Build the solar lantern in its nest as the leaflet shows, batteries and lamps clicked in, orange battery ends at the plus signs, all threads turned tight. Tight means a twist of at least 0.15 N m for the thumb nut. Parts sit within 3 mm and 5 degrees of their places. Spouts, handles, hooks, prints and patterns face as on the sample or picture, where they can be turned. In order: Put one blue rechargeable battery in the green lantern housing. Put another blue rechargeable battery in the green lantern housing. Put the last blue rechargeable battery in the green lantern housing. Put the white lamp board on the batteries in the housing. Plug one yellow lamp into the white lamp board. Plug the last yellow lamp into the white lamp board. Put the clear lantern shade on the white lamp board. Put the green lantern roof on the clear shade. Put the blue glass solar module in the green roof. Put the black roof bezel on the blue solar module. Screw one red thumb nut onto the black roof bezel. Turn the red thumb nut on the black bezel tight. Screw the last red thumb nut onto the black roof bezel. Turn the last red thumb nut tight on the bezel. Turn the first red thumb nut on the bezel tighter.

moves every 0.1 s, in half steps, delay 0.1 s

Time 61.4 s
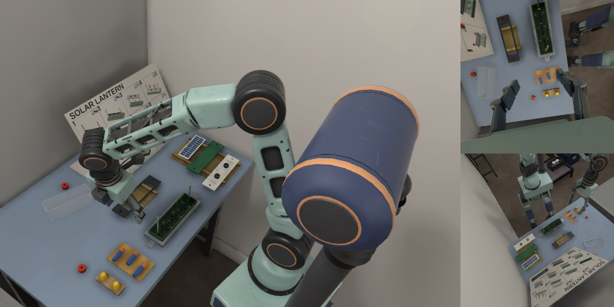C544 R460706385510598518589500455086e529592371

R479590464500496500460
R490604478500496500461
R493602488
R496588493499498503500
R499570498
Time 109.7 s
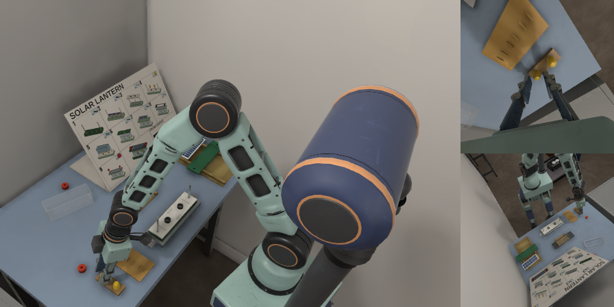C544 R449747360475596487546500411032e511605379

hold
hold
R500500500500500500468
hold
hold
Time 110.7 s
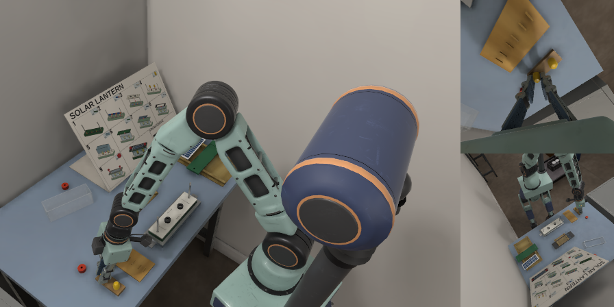C544 R449748360475596487546500411016e510606379

R500498500
R500488500
R500474500
R502454503500504500500
R505440513501508497500
R515434538501516497500
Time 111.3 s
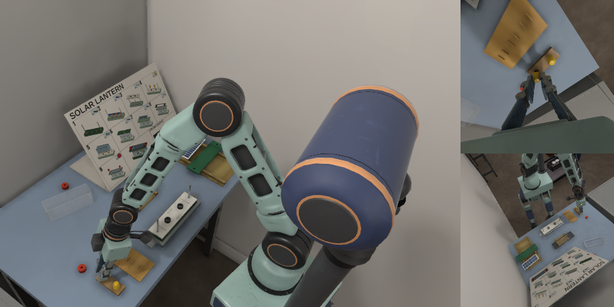C544 R449741361474596488544500410016e517600378

R523436563501524497500
R532454583499528498500
R537478592499528498500
R540492597501530497500
R545498597501532497500
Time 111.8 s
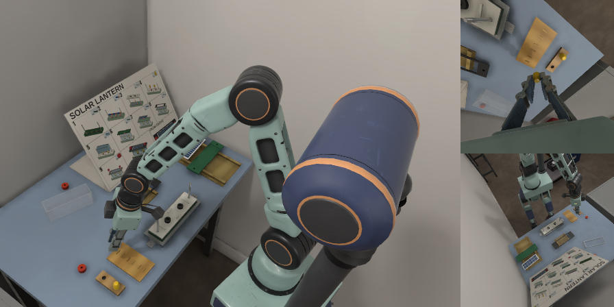C544 R456729378474596493524500403016e530594380

R552500594502534499500
R559500590503532501500
R568500585503532501500
R573500578500532500500
R579500572500532500500
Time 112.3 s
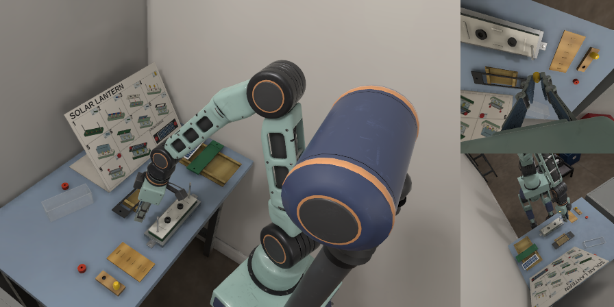C544 R471729403473596502494500400016e540592383

R581502568501530502500
R577504562501526502500
R573508557501522502500
R557516543502516499500
R538524529502510499500
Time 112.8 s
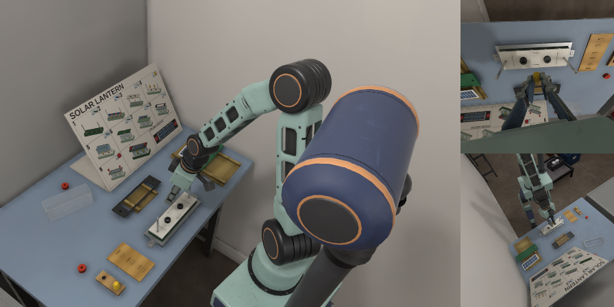C544 R493730422472596509467499406016e551590387

R520524514
R506518503500502500500
R500510500
R498506501
R498502501
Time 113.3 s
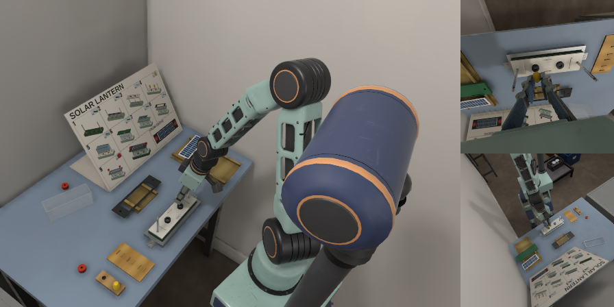C544 R497735425473596510464500407016e551592391

hold
hold
hold
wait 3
R500510500
R502518499499500498500
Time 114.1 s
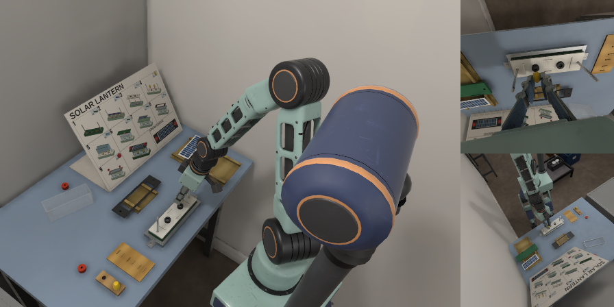C544 R497735425473596510464500407016e551592391

R502520499
R501518502
R500516500
R500514500
R502508499
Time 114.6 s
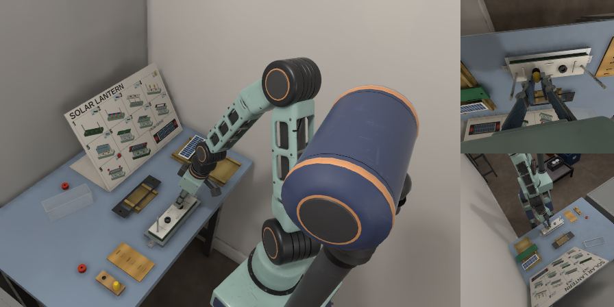C544 R497740425474596510464500407016e548594395

hold
hold
R500514500
R500522500
R498526501
R497526502
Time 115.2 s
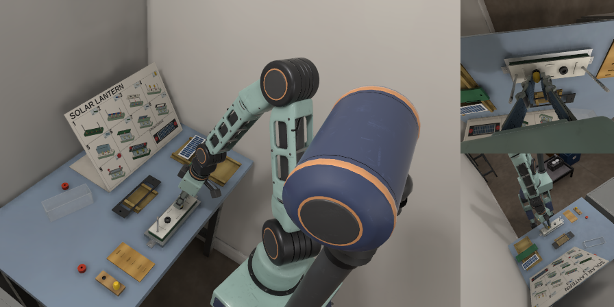C544 R497741425474596510464500407016e547595396

R497530502
hold
hold
hold
R498520501
R500510500
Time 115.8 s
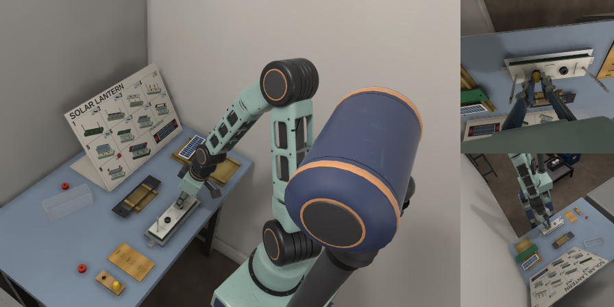C544 R497742425473596510464500407016e547596396

R500506500
R500502500
hold
hold
R500502500498500501515
hold
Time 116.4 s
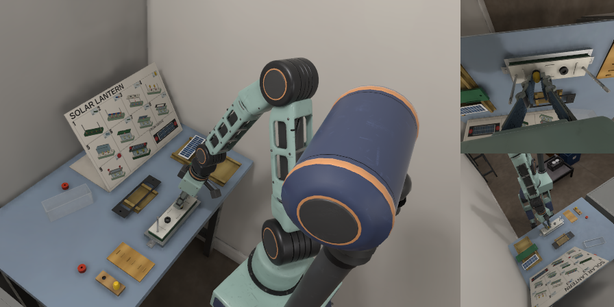C544 R497741425473596510464500407016e547595396

hold
hold
hold
hold
R500494500
R500484500
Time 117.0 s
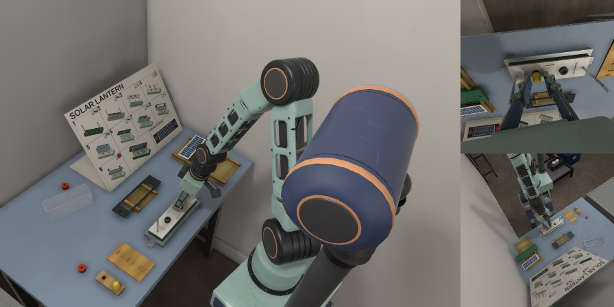C544 R497742425473596509464499407032e548596397

R500464500
R499438498
R493420488
R485418470
R472434447499498498500
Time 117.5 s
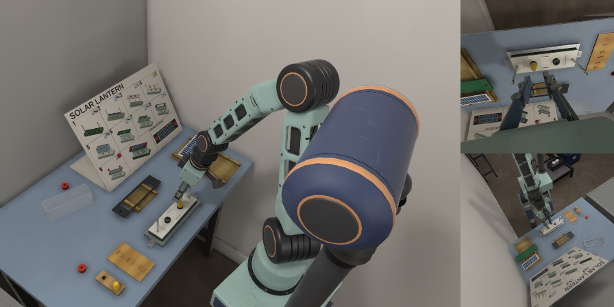C544 R496727423473596510464499407032e553589385

R461464425
R452486412
R450498409499500498500
R451500408
R450502406499498498500
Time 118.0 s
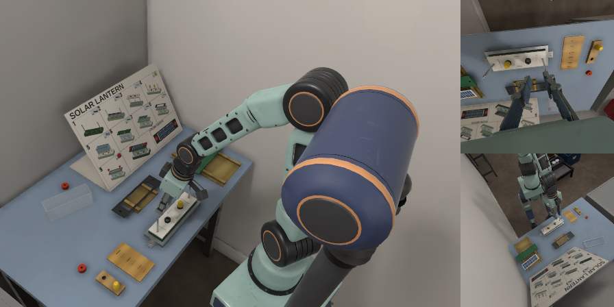C544 R484719399475596510465500406032e552585367

R450502406
R449502407
R448502406
R450500406497500499500
R451502408497498499500
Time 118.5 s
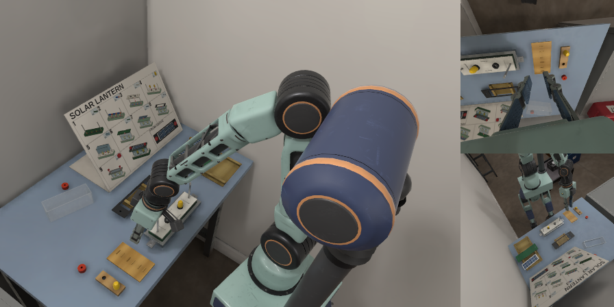C544 R471719376476597510466501406032e547586364

R452506410
R457524418
R466550437499500498500
R476566458
R488566479
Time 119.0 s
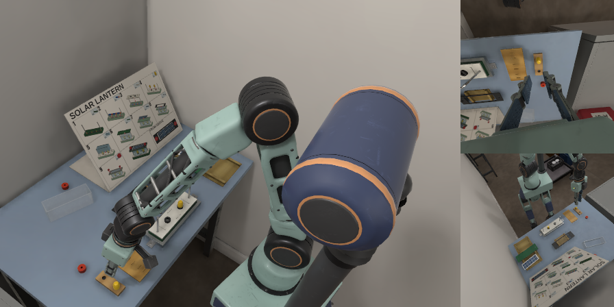C544 R460727356478597509466501406032e532590362

R498552492
R502530499
R501514502
R500506500
R500504500
